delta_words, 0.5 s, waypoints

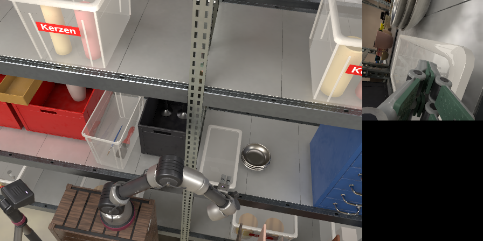R 268 1598 876, 28 36 89, -10 93 -35, 0. Camera 1626, 2 78 62, 100 -2 0

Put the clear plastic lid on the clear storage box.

R left 16 down 3 near 82 tipnear 1 ccw 1 tipright 1 open 1
